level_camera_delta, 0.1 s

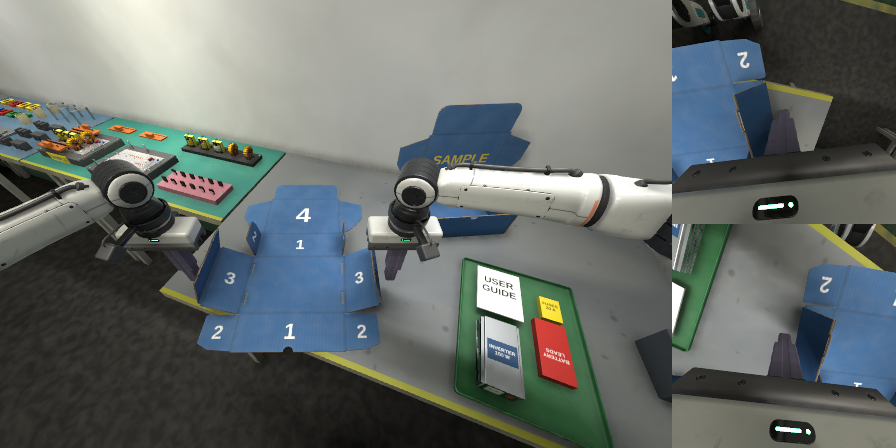R 124 495 306, -1 100 0, -100 -1 0, 0. L -324 494 304, 0 100 0, -100 0 -1, 0. Base. Head 0 47. Camera 561, 0 73 68, 100 0 0

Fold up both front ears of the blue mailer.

R506509454500500499500 L494509454
